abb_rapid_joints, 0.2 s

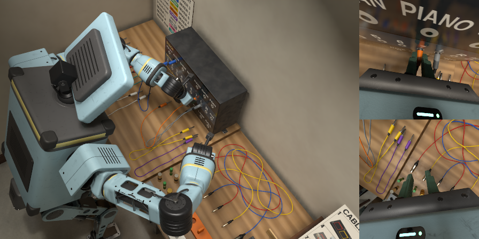R joints -23 119 31 118 101 -43 -1, 474 -306 175, 26 27 -93, 70 -71 -1, 30. L joints 105 8 -94 78 50 -73 77, 631 -13 135, 56 -1 -83, -2 -100 0, 12. Torso joints 437. Base. Camera -11 -792 1519, 32 43 -84, 84 -53 5
T_ROB_R: MoveAbsJ [-22.8,119.0,30.9,117.8,101.4,-42.7,-1.5], vmax, fine, tool0;
T_ROB_R: g_MoveTo 29.8;
T_ROB_L: MoveAbsJ [105.5,7.9,-93.9,78.1,49.9,-73.4,76.8], vmax, fine, tool0;
T_ROB_L: g_MoveTo 12.3;
Set_torso [436.7];
Set_base [0.0,0.0,0.0];

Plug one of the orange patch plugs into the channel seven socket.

T_ROB_L: MoveAbsJ [105.5,7.8,-93.9,78.0,49.9,-73.4,76.7], vmax, fine, tool0;
T_ROB_L: g_MoveTo 29.3;
